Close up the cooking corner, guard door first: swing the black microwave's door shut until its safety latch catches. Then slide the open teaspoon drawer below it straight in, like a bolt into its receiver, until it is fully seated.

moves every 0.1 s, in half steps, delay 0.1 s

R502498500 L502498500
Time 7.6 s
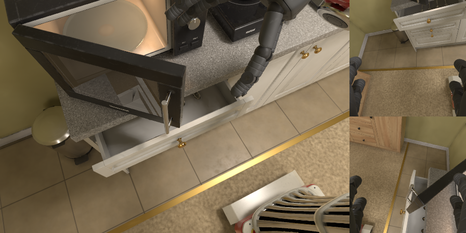C567 R513561301435566463441487580126t518426647i518574647m482574647r482426647e599582353 L566577177445566552583534544126t518574647i518426647m482426647r482574647e647577094

R493500491500504500500
R479504477498512498500
R461508462498520498500 L500498500
R447512450496526497500
R441516447496530497500
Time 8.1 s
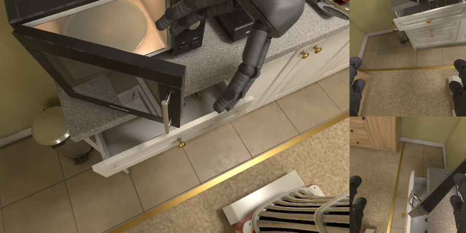C567 R504564292431567472454489588126t518426647i518574647m482574647r482426647e594573355 L566577177445566551583534544126t518574647i518426647m482426647r482574647e647577094

R441518449495532495500
R444522455494530497500
R450522467496528497500
R455524473496526497500e471348480
R451532473494528497500e456356453
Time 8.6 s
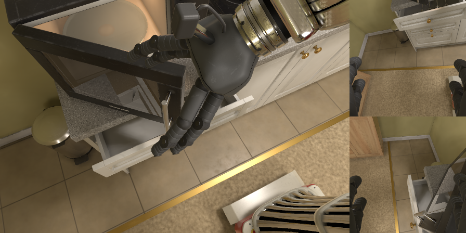C567 R490571283428569489479493598126t518426647i518574647m482574647r482426647e585535354 L566577177445566551583534544126t518574647i518426647m482426647r482574647e647577094

R446544468493530495500
R443552474495532495500
R448560482494532497500
R458566500494530497500
R469570518492528497500
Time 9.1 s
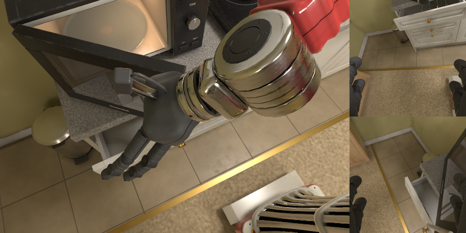C567 R477585278430572505505498600126t518426647i518574647m482574647r482426647e569515335 L565577177445566552583534544126t518574647i518426647m482426647r482574647e647577094

R486552530494520497500
R500530538498512500500
R506510527
R506502513500502500500
hold
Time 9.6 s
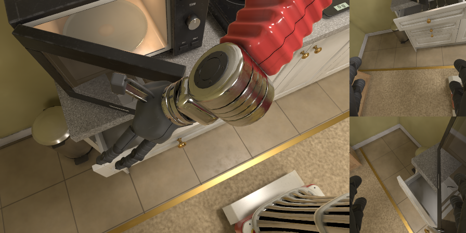C567 R476593285432573511516500599126t518426647i518574647m482574647r482426647e567518335 L566577177445566552583534544126t518574647i518426647m482426647r482574647e647577094

hold
hold
hold
R502496500
R504494501
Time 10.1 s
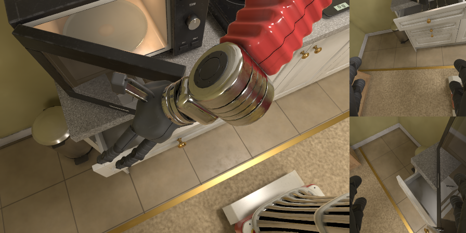C567 R476593285432573511516500599126t518426647i518574647m482574647r482426647e567518334 L566577177446566552583534544126t518574647i518426647m482426647r482574647e647577094

hold
R502496502
hold
hold
R508498513
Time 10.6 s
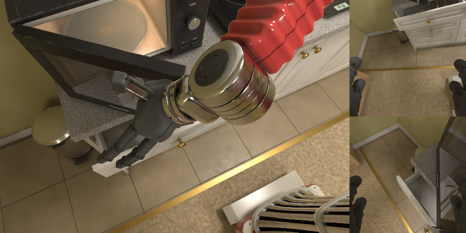C567 R476593285432573511516500599126t518426647i518574647m482574647r482426647e567518335 L565577177446566552583534544126t518574647i518426647m482426647r482574647e647577094

R514498528500502502500
R515498537
R513498538500502502500
R511500546500504502500
R512500556502506502500
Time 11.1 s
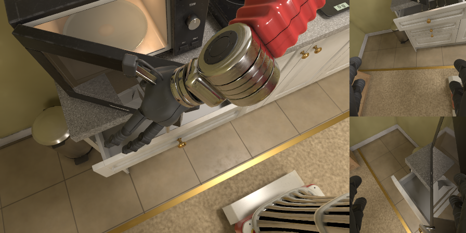C567 R479593295431572512518501598126t518426647i518574647m482573647r482426647e574524343 L566577177446566552583534544126t518574647i518426647m482426647r482574647e647577094

R512500572501506504500
R511500580501506504500
R506500584501506504500
R500500583501506504500
R494500582501506504500e540616520
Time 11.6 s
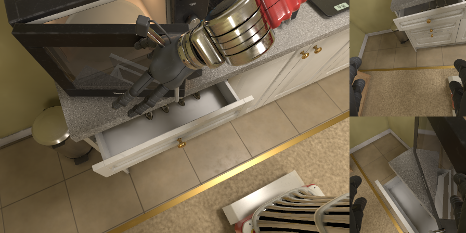C567 R480594315430569516523500597126t518426647i518573647m482574647r482426647e587548356 L566577177446566552583534544126t518574647i518426647m482426647r482574647e647577094

R491500577502506502500e531584509
R492498568502506502500e520550503
R491496551
R493498535502504502500
R492498525
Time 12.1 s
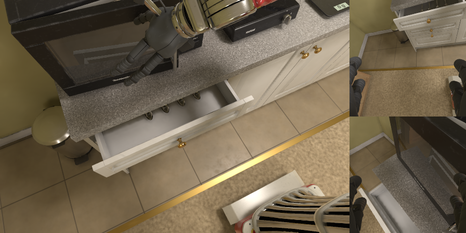C567 R477594331429568519526500596126t518426647i518574647m482574647r482426647e592561357 L566577177446566552583534544126t518574647i518426647m482426647r482574647e647577094

R493498523
R495496521500502502500
R495496521
R493498519500502502500
R496498512
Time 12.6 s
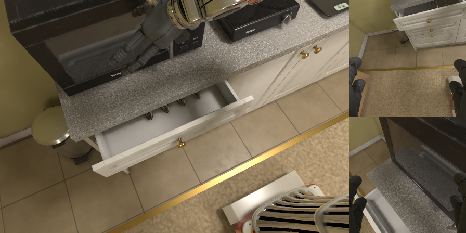C567 R475594337429567520528501596126t518426647i518574647m482574647r482426647e592562357 L566577177446566552583534544126t518574647i518426647m482426647r482574647e647577094

hold
hold
hold
hold
hold
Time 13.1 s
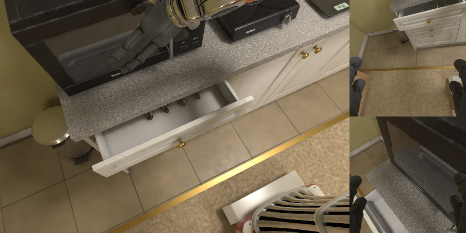C567 R475594337429567520528501596126t518426647i518574647m482574647r482426647e592562357 L566577177446566552583534544126t518574647i518426647m482426647r482574647e647577094

R500498500
hold
R500496500
hold
hold
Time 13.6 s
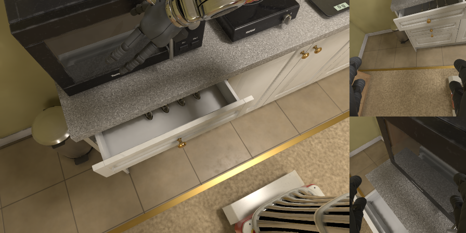C567 R475594337429567520528501596126t518426647i518574647m482574647r482426647e592562357 L566577177446566552583534544126t518574647i518426647m482426647r482574647e647577094

R513504478502496500500
R527512453502492498500
R539528437500488498500
R548544432500484498500
R552556435500484500500
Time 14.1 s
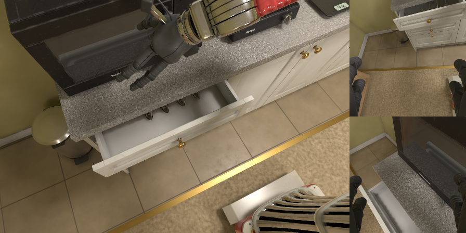C567 R484602324428567514519499598126t518426647i518574647m482574647r482426647e596568357 L566577177446566552583534544126t518574647i518426647m482426647r482574647e647577094

R556562437500482500500
R557566442500482498500
R561568444500484498500e538536500
R560566448500484500500
R562566450500482500500
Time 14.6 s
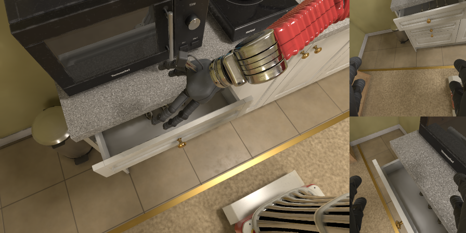C567 R498618310426568505505499600126t518426647i518574647m482574647r482426647e606579357 L566577177446566552583534544126t518574647i518426647m482426647r482574647e647577094

R565566453500482498500
R565564453498482498500
R565566453498482498500
R565566455500482498500
R560564460500484500500e550534487
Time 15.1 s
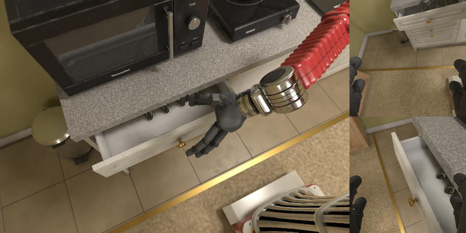C567 R517638296428569491487499599126t518426647i518574647m482574647r482426647e619588356 L566577177446566552583534544126t518574647i518426647m482426647r482574647e647577094

R558564464500484500500e572568464
R556568464500482498500e594596437
R556574464498482498500e594590427
R551582467498482500500e578562437
R544590472500482500500e557538454
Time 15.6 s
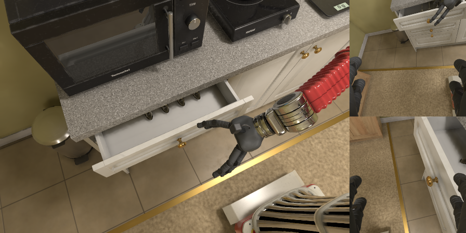C567 R531659286431569480471499596126t518426647i518574647m482574647r482426647e640607342 L566577177446566552583534544126t518574647i518426647m482426647r482574647e647577094

R535596481500484500500e541532457
R526600490500486498500e531534454
R510598503498488498500e514532458
R495592518498488500500e488516482
R487568531500492500500e470498510
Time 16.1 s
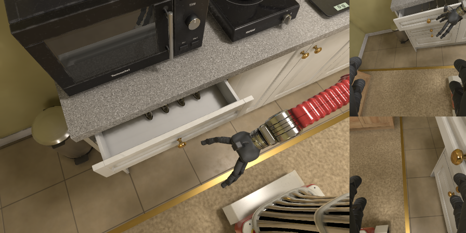C567 R535685286434570471460500592126t518426647i518574647m482574647r482426647e646615332 L566577177445566552583534544126t518574647i518426647m482426647r482574647e647577094

R484538538e464486525
R488516529e474486523
Re488494510
R500498502
hold
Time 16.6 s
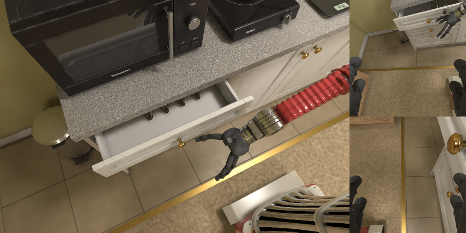C567 R533688291435570471459500591126t518426647i518574647m482574647r482426647e640613336 L566577177446566552583534544126t518574647i518426647m482426647r482574647e647577094

hold
R495498509500502502500
R487498520500508502500
R480498525500512502500
R480498527498512502500
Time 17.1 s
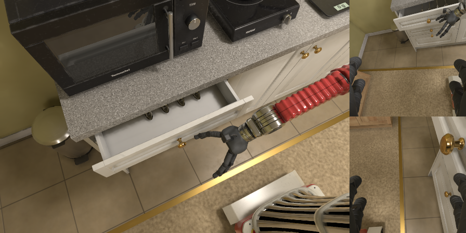C567 R530688294433569474464500593126t518426647i518574647m482574647r482426647e640614335 L566577177446566552583534544126t518574647i518426647m482426647r482574647e647577094

R475496533497514504500
R470498540499516506500
R462498551499520506500i500507498
R455498558499522506500i500509497m500504499
R455498560499522506500i500511496m500504498e485526463
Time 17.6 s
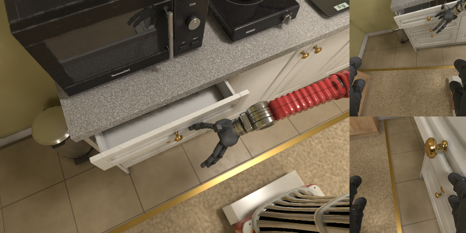C567 R522688305426566484479500598125t518426647i518567649m482573647r482426647e639618330 L566577177445566552583534544126t518574647i518426647m482426647r482574647e647577094

R455498562499522506500i500512495e484532455
R457498560501524506500i500513495m500501499e478528456
R457498558501524506500i500514494e473522464
R464498551501520504500i500514494m500499501e474518470
R474498541501516504500i500514494e479514477
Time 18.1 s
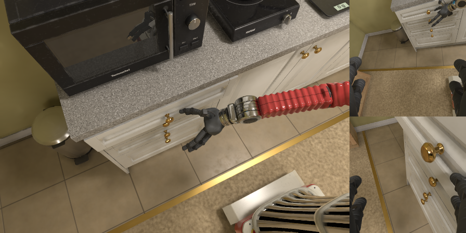C567 R509689321422562500500500600126t518426647i518573647m482575646r482426647e633624321 L566577177446566552583534544126t518574647i518426647m482426647r482574647e647577094

R484498530502510502500i500513494e485512480
R487496522500508502500e489512478
R489498517500508502500i500506497e489512476
R490498513500506502500i500495502e489510476
R492498513500504500500i500494503e490506486
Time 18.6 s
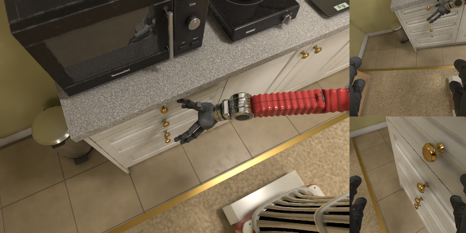C567 R506688326421561505507500600126t518426647i518577645m482574647r482426647e631627315 L566577177445566552583534544126t518574647i518426647m482426647r482574647e647577094

Ri500495502e492502499
R495498503500500500500i500498501
hold
hold
Ri500502499
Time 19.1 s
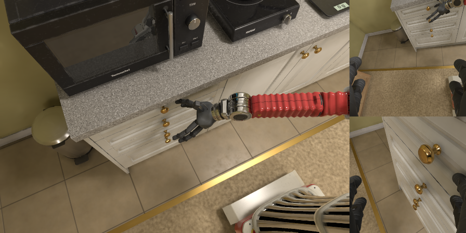C567 R505689326421561506507500600126t518426647i518572647m482574647r482426647e630627314 L566577177446566552583534544126t518574647i518426647m482426647r482574647e647577094

hold
R503498494i500503499
R514496472500498500500
R526494445500494498500e530514462
R535488426501484496500i500499500e538508475
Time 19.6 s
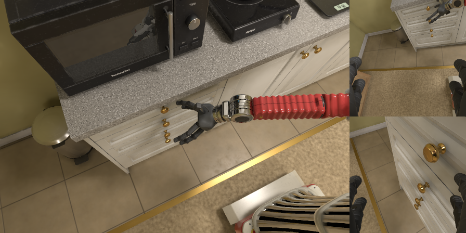C567 R509688318421561503504500600126t518426647i518575646m482574647r482426647e633629310 L566577177446566552583534544126t518574647i518426647m482426647r482574647e647577094

R536480422501472494500i500499500e536492513
R536476422501466494500
R535470426501466492500
R533462428501468492500
R528458435499470492500
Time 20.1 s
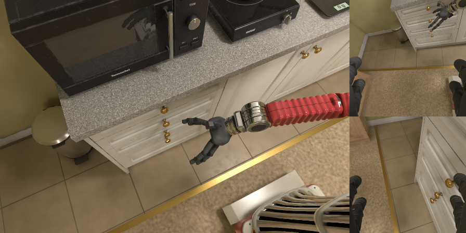C567 R518681300426566485478499598126t518426647i518574646m482574647r482426647e641625317 L566577177446566552583534544126t518574647i518426647m482426647r482574647e647577094

R521464453499474494500
R514474470499482496500
R509484483
R503494494500496500500
hold
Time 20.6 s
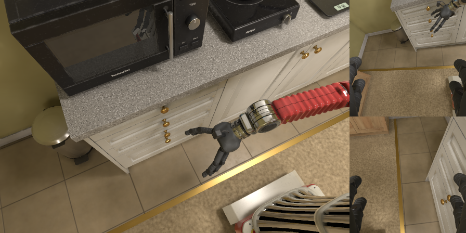C567 R521676292431568475465500594126t518426647i518574646m482574647r482426647e641621324 L566577177446566552583534544126t518574647i518426647m482426647r482574647e647577094

R500498502
hold
hold
hold
hold
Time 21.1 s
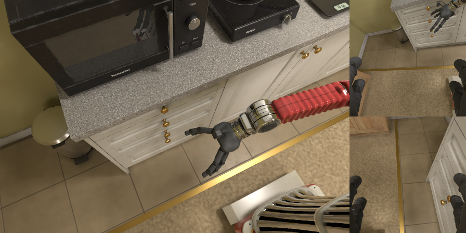C567 R521676292431568474465500594126t518426647i518574646m482574647r482426647e641621324 L566577177446566552583534544126t518574647i518426647m482426647r482574647e647577094

hold
hold
hold
hold
hold
